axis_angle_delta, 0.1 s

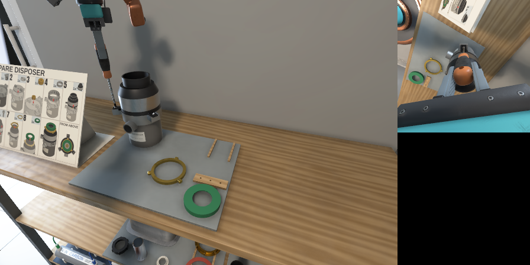R 667 117 327, 0 0 -100, 77 64 0, 31. Base. Camera 146 -328 461, 80 23 -55, 28 -96 0

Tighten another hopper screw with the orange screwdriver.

position: -0.1 0.0 0.6; rotation: -0.04 0.05 1.00 2.1; gripper: 2.1
base: 0.0 0.0 0.0
